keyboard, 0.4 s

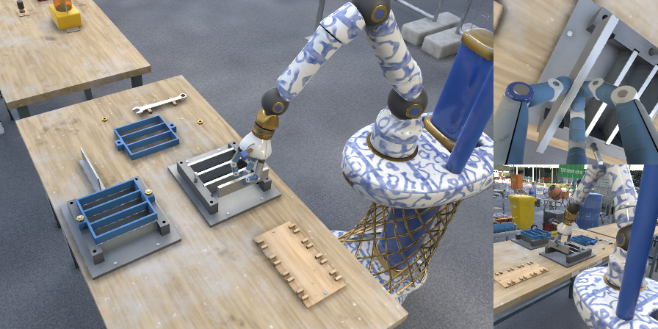R 41 932 951, -29 94 -20, -55 1 84, 4, tips 0 -14 145, 5 6 143, -5 6 143. Base. Camera 1031, 4 68 73, 100 -5 0

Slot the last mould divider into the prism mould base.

> a12 f7 w17 z18
